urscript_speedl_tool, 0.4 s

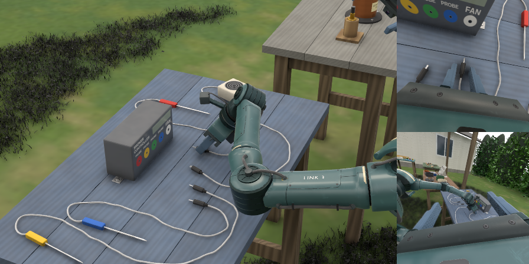R 410 641 1485, -79 7 -60, -57 -42 71, 110. L 2 969 1405, -52 81 27, 46 0 89, 29. Base. Camera 991, -1 55 83, 100 1 0

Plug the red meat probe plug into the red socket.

speedl(in_tool([0.000, 0.000, 0.000, 0.00, 0.00, 0.00]), a=5) # right
rq_move(0) # right
speedl(in_tool([-0.009, 0.000, 0.012, 0.00, 0.00, 0.00]), a=5) # left
rq_move(188) # left
set_base([0.000, 0.000, 0.000])
